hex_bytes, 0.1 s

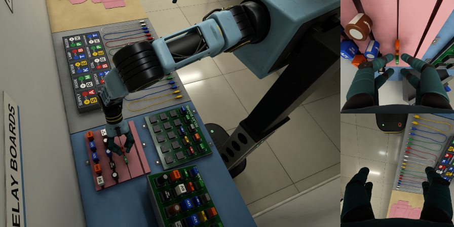R 112 501 894, 0 100 0, -83 0 -55, 112, tips 19 -66 131, 19 66 131, -19 66 131, -19 -66 131. L -110 819 326, 18 87 -47, 93 0 37, 14, tips 19 15 131, 19 -15 131, -19 -15 131, -19 15 131. Base. Camera 1684, 8 85 52, 100 -10 0

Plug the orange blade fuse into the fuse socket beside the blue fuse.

80080080080080080000080080080080080080080080080080080080082680183A800800800E11800800800800800800800800800800800800800800800
